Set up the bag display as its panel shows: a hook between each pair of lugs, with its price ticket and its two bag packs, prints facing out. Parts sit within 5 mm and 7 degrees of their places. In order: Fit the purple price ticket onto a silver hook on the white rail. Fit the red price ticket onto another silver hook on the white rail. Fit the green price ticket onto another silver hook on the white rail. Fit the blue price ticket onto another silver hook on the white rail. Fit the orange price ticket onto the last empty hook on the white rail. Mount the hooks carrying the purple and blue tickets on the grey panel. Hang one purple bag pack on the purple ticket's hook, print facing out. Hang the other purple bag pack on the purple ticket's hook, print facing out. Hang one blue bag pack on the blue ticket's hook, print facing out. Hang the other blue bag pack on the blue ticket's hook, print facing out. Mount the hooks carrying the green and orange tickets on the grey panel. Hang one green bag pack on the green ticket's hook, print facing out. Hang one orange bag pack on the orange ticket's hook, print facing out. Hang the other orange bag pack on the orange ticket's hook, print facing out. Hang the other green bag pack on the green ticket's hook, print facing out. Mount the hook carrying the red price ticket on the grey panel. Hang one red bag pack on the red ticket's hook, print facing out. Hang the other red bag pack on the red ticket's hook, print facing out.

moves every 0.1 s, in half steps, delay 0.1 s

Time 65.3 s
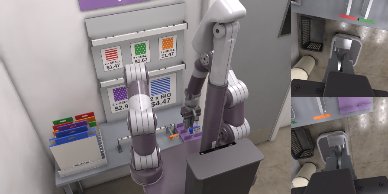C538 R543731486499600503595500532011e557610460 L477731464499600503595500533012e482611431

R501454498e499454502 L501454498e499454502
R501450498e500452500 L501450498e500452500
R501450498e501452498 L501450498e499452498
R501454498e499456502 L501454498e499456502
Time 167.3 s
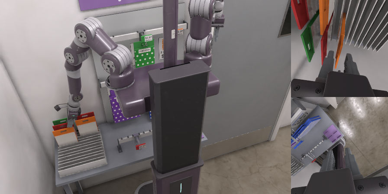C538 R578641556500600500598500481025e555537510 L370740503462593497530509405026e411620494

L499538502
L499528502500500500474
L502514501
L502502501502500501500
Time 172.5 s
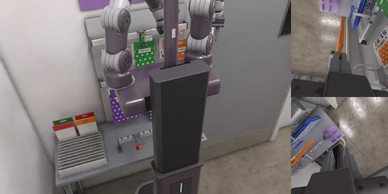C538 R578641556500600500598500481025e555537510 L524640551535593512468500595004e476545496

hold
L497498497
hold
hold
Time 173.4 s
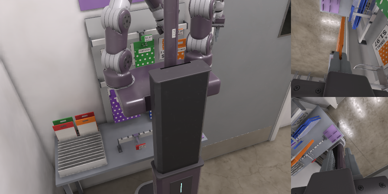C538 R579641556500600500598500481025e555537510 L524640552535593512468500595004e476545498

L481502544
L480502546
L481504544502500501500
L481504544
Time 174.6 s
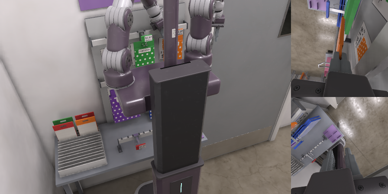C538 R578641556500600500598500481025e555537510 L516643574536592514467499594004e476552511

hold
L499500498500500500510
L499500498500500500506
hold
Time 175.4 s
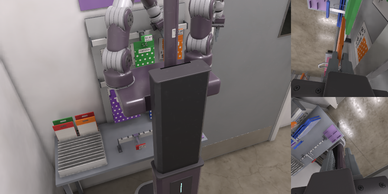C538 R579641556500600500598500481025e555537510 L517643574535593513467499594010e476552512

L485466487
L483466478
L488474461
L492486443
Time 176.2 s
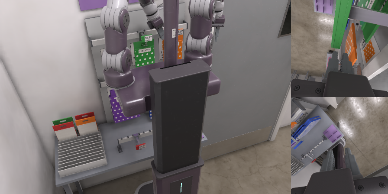C538 R579641556500600500598500481025e555537510 L512636557535592514467498594010e471543495

L485502395498504501500
L480508411498510501500
L468520430495522503500
L454534449495536503500
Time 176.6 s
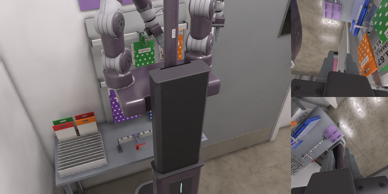C538 R579641556500600500598500481025e555537510 L508636534535593512472498596026e465539478

Re500502500 L438552461494550505500e498504529
L423564463494560507500e499512548
L416570467496566507500e497520562
L414572473496568507500e492526569
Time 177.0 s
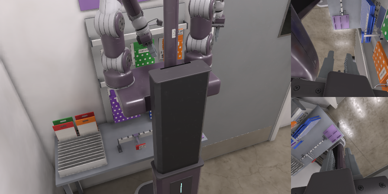C538 R579641556500600500598500481025e555538509 L495647526534594496509501600026e464541486

L413574477498568508500e488530576
L413574479498570508500
L411576482500570508500
L412576487500568508500
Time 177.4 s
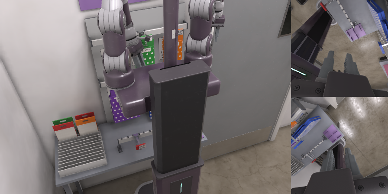C538 R578641556500600500598500481025e555538509 L477663521525595480555504583026e461548502

L413576491502568507500
L414576496502568507500
L411578497502570507500
L411578497503570505500
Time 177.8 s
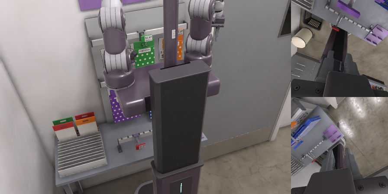C538 R578641556500600500598500481025e555538509 L459679520510595472588505547026e455560516

L413578499503570503500
L416578502503568503500
L415578504503568503500
L415578504503568503500
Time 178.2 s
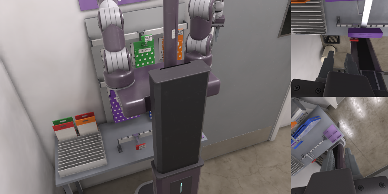C538 R578641556500600500598500481025e555538509 L444693520497596471600505505026e448570523

L417578505503568503500
L417576505505568504500
L417576507505568504500
L417576507506570502500
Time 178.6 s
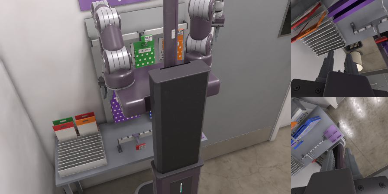C538 R578641556500600500598500481025e555538509 L424712521483596479588505452026e436590524

L419576505506570502500
L419576505505568504500
L425568507505564504500
L434560506506556502500
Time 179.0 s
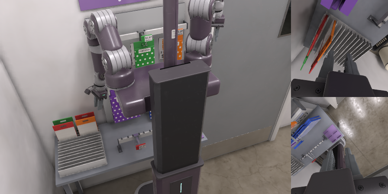C538 R578641556500600500598500481025e555538509 L408729522476597492555506417026e427606516

L453544505506542502500
L470526504503526503500
L485510502503512503500
hold
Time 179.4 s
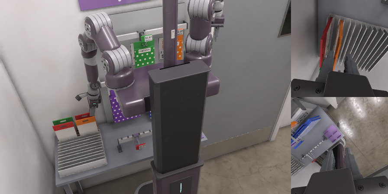C538 R578641556500600500598500481025e555538509 L399737523475597500531508405026e423614511

hold
L502498501500500500500
hold
L501500498
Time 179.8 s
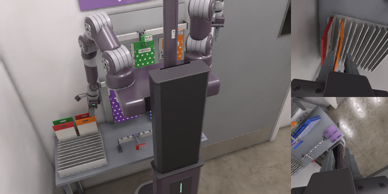C538 R578641556500600500598500481025e555538509 L399737524475597501531509405026e423614511

L501502498
L501510498
L502522501
L501534502
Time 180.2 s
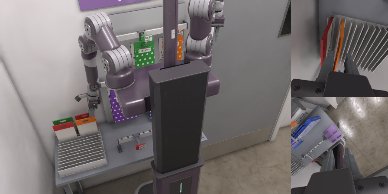C538 R578641556500600500598500481025e555538509 L399739523475597501531509405026e423617511

L501542502502500501500
L499538502
L500528500502500501474
L500514500
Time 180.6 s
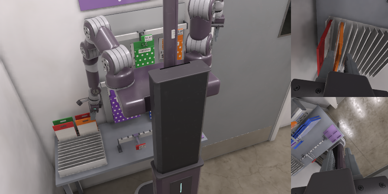C538 R578641556500600500598500481025e555538509 L399747524475597502531509405026e424625511

hold
hold
L501498498
L501486498
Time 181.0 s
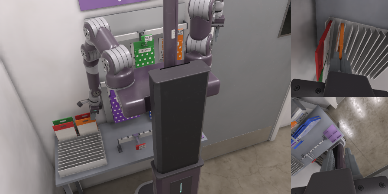C538 R578641556500600500598500481025e555538509 L399749524475597502531510405004e424625511

L501470496
L502448494
L505434491
L511430491500494500500
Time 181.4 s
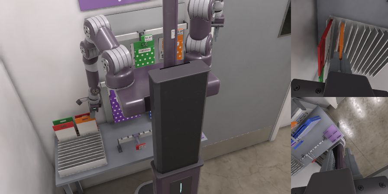C538 R578641556500600500598500481025e555538509 L399743524475597502531510405004e424620510

L521434494500486500500
L543434494499468502500
L566430496499452502500
L580432496500438500500
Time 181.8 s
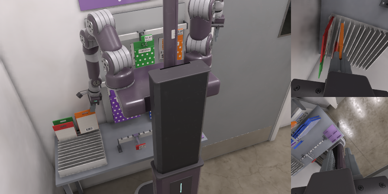C538 R578641556500600500598500481025e555538509 L404729522474597500541511410004e428605510

L587436496502432499500
L587440496502428501500
L587444496500428500500
L585448494501428498500
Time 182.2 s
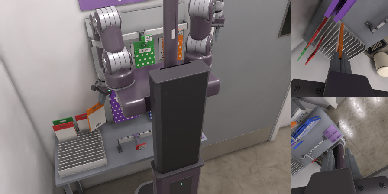C538 R578641556500600500598500481025e555538509 L423713522476596487581513443004e442588518

L583448493502428499500
L583448495502428499500
L585448496503428497500
L585448494503428497500
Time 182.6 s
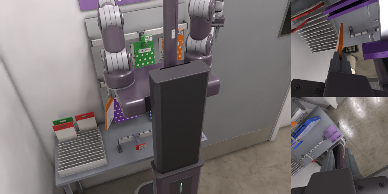C538 R578641556500600500598500481025e555538509 L440702521484596478599514491004e452577521

L585446494503428497500
L588444497503428497500
L592444498505428497500
L596442499506428495500
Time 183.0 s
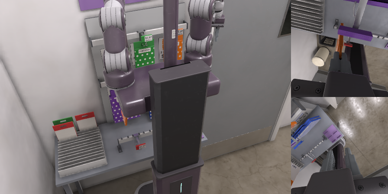C538 R578641556500600500598500481025e555538509 L458691520497597477590513541004e461566517

L599438502506428495500
L600436506506430495500
L602436509507434496500
L600436515508438494500
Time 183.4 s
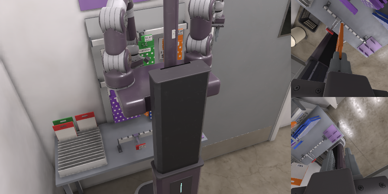C538 R578641556500600500598500481025e555538509 L478679521508598483559509580004e470556506

L598434520509442492500
L594432528509446492500
L590432535508450494500
L585430544508452494500
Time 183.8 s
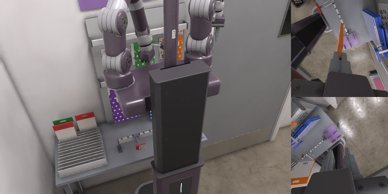C538 R579641556500600500598500481025e555538509 L498665526515599495522502598004e474548496

L580430553506452493500
L573430563504454493500
L565432569502458492500
L554438572500462492500
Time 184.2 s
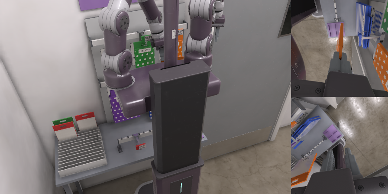C538 R579641556500600500598500481025e555538509 L513653536518598503492498600004e477545494

L543446567498464491500
L528460552500474494500
L516474532501484496500
L507486512
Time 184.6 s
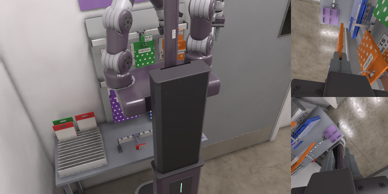C538 R579641556500600500598500481025e555538509 L524641550522597507467500594004e480546498

L500494500501498498500
L499498498
hold
L498500499
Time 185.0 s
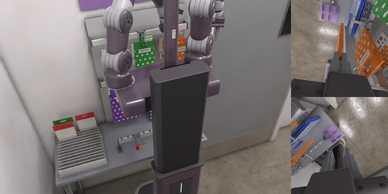C538 R578641556500600500598500481025e555538509 L524640551523597508465500594004e480546498

L493500508
L487500521
L484500535502500499500
L481502542
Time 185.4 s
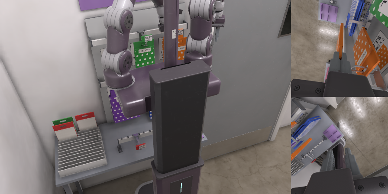C538 R579641556500600500598500481025e555538509 L523641556523597508465500594004e479547501

L480504546504500501500
L481506544
L482504539
L486504533
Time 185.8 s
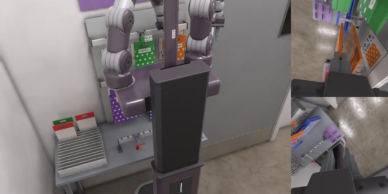C538 R579641556500600500598500481025e555538509 L519642566522597509465499594004e480550507

L489508522
L493510508
hold
hold
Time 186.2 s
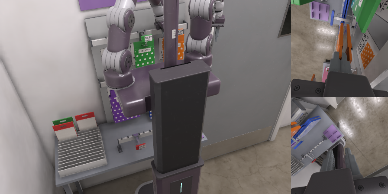C538 R578641556500600500598500481025e555538509 L518644569522597510465499594004e480552509

hold
L499498498
L499500498500500500510
L499500498500500500506
L499498498
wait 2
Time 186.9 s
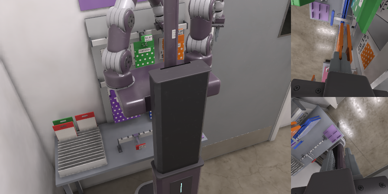C538 R579641556500600500598500481025e555538509 L518644569522597510465499594004e480552509

hold
hold
hold
L497496497
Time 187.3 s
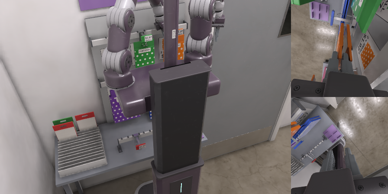C538 R579641556500600500598500481025e555538509 L518644569522597510465499594010e480552509

L497488497
L499478498
L498474499
L497474503498502499500
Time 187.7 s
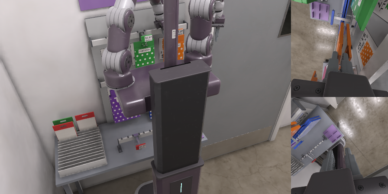C538 R579641556500600500598500481025e555538509 L518640569522597510465499594010e479551508

L493482508
L492490512498504499527
hold
L498498501
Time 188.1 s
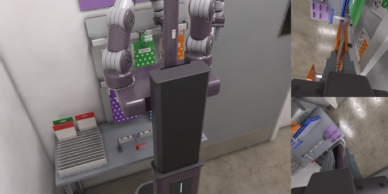C538 R579641556500600500598500481025e555538509 L517638571523597508467500595037e479552510

hold
hold
L499508498
L499518498
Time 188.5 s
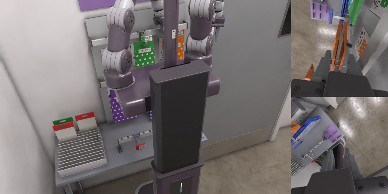C538 R579641556500600500598500481025e555538509 L517639571523597508467500595037e479552510

L498524499
L498522499501500498479
L496512499
L497502497500500500500
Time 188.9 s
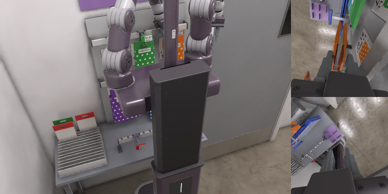C538 R579641556500600500598500481025e555538509 L517643572523597508467500595016e479554512

hold
L499496498500500500512
L495488496
L490476493
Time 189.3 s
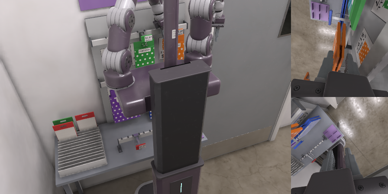C538 R579641556500600500598500481025e555538509 L517642572523597508467500595028e479553511

L485466487
L483464478
L487474461
L490486443
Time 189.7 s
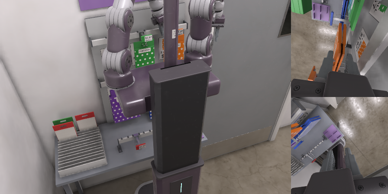C538 R578641556500600500598500481025e555538509 L514636568523597508467500595028e476549506

L490494420
L489494401
L488494390
L485498387498502499497
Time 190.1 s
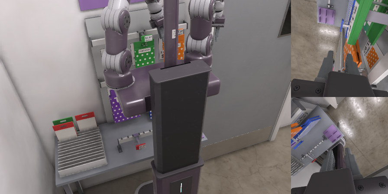C538 R579641556500600500598500481025e555538509 L512635549523597508467500594028e472542492

L479504400498508499500
L470514418496514501500
L455528439496524501500
L443542454494534500500
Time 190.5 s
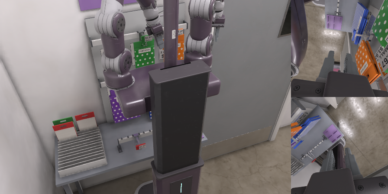C538 R579641556500600500598500481025e555538509 L506638532524597505477501597025e467539480

L427556464493544502500
L418562468493550502500
L411568470495556503500
L410568474495556503500
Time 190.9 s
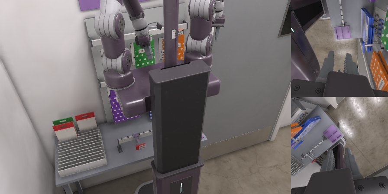C538 R579641556500600500598500481025e555538509 L490651525523597493512505599025e465542485

L409568477496556505500
L408568479496556505500
L407568483497558503500
L406568485499558504500
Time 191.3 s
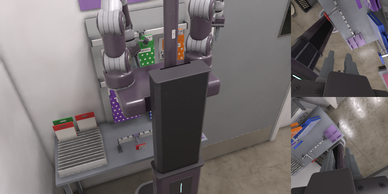C538 R578641556500600500598500481025e555538509 L471665521517597482550507586025e460548498

L404568486499558504500
L403568488499560502500
L405566491499560502500
L404566495501560502500
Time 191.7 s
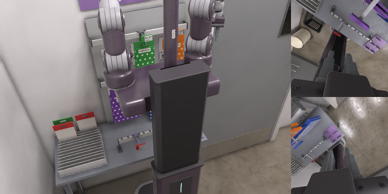C538 R578641556500600500598500481025e555538509 L454677519510597477578507562025e454555507

L403566497501560502500
L403566497501560502500
L402564498499560502500
L402562500499558502500
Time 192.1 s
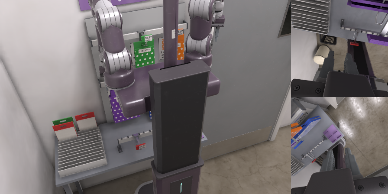C538 R578641556500600500598500481025e555538509 L432693519499597475598506519025e439570517

L402562500499558504500
L403562503499558504500
L403562505499560502500
L402562507499560502500
